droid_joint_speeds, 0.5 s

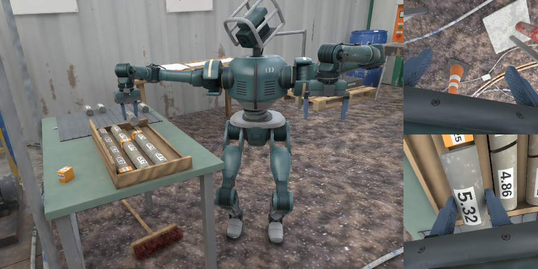R joints 69 97 -55 97 -86 104 -38, 323 -554 95, -1 -1 -100, 63 -77 0, 42. L joints 121 46 -106 91 111 -97 43, 478 251 164, 0 0 -100, 0 100 0, 110. Torso joints 242. Base. Camera 1537 65 507, -91 -22 -37, -21 98 -5

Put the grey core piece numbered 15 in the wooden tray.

[-0.10, 0.06, -0.14, 0.06, 0.01, -0.24, 0.00, 0.71, 0.00, 0.00, 0.00, 0.00, 0.00, 0.00, 0.00, 0.00, 0.000, 0.000, 0.000, 0.000]
